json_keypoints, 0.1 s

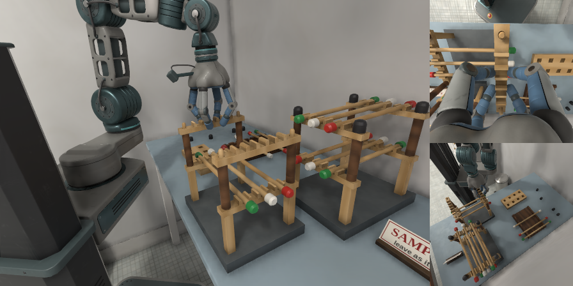R 176 -325 262, 0 0 -100, 98 -18 0, 37, tips 0 -28 157, 28 0 157, 0 27 157, -29 0 157. Base. Camera -411 -436 431, 91 17 -37, 15 -98 -10
{"arm": {"points": [175.5, -324.9, 382.0, 147.9, -319.8, 261.9, 203.6, -330.1, 262.0], "thumb": [0.0, -28.2, 156.6], "index": [28.0, 0.0, 157.2], "middle": [0.0, 27.4, 157.4], "ring": [-28.7, 0.0, 157.1]}, "base": [0.0, 0.0, 0.000]}

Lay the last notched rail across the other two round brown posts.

{"arm": {"points": [175.8, -325.0, 380.7, 142.0, -318.8, 260.7, 209.9, -331.3, 260.7], "thumb": [0.0, -34.7, 157.0], "index": [34.5, 0.0, 157.2], "middle": [0.0, 35.4, 157.4], "ring": [-35.2, 0.0, 157.1]}}
